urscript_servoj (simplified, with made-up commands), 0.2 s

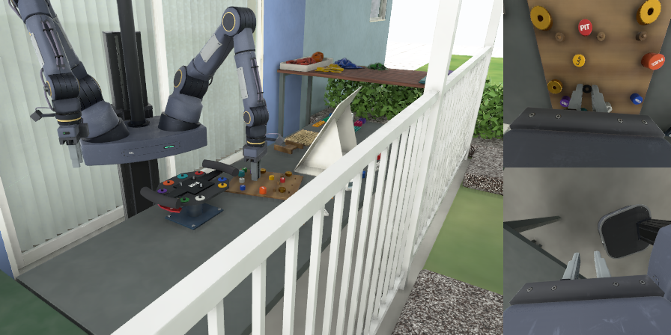R joints -13 12 -22 130 -25 38 117, 321 -261 158, 0 0 -100, -96 28 0, 27. L joints 3 43 -22 114 -13 19 34, 395 309 20, 0 0 -100, 64 -76 0, 17. Torso joints 536. Base. Camera 1524 -305 597, -81 43 -39, 47 88 0
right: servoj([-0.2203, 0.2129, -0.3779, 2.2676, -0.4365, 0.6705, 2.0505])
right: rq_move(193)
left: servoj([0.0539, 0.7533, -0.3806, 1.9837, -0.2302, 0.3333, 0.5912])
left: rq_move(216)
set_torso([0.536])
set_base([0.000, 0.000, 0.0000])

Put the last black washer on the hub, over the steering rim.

left: servoj([0.0383, 0.7265, -0.3868, 1.9914, -0.2313, 0.3548, 0.5939])
left: rq_move(255)
set_base([0.000, 0.000, -0.0002])
